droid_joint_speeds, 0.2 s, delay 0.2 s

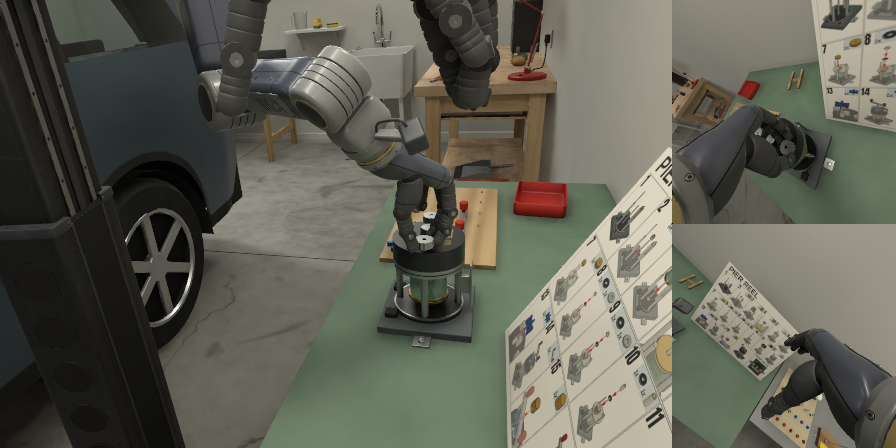R joints 92 49 -53 121 60 -100 1, 369 -394 1248, 0 0 -100, 100 0 0, 96, tips 15 -12 123, 21 106 124, 4 106 125, -13 107 122, -28 104 102. L joints -53 27 0 68 -37 -93 87, 433 -66 994, 0 0 -100, -80 -60 0, 19, tips 14 -29 124, 24 -62 125, 6 -63 125, -10 -43 56, -22 -42 51. Torso joints 817. Base. Camera 389 -649 1288, -11 90 -42, 99 8 -8

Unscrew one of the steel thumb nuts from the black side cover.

[0.00, 0.00, 0.00, -0.02, 0.00, 0.01, -0.02, 0.00, 0.000, 0.000, 0.000, 0.000, 0.000, 0.000, 0.000, 0.000, 0.000, 0.000, 0.000, 0.000, 0.000, 0.000, 0.000, 0.48, -0.48, -0.05, 0.60, 0.80, 1.04, -2.13, 0.74, 0.000, 0.000, 0.000, 0.000, 0.000, 0.000, 0.000, 0.000, 0.000, 0.000, 0.000, 0.000, 0.000, 0.000, 0.000, 0.000, 0.000, 0.000, 0.00]
